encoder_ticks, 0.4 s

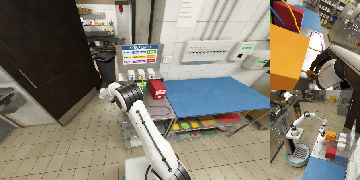R joints -30 43 87 -59 91 130, 616 160 58, 18 -6 -98, -30 -95 0, 12, tips 20 49 177, 34 82 178, 9 83 178, -14 61 79, -31 59 72. Torso joints 578. Base. Camera 26 146 795, 76 -10 -64, -14 -99 0
1704,2535,3033,1373,3086,3522,12,20,49,177,34,82,178,9,83,178,-14,61,79,-31,59,72,578,0,0,2048

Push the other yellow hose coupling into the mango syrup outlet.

1709,2546,3014,1372,3091,3511,0,24,77,167,32,68,173,8,70,172,-14,61,79,-30,59,72,578,0,0,2048
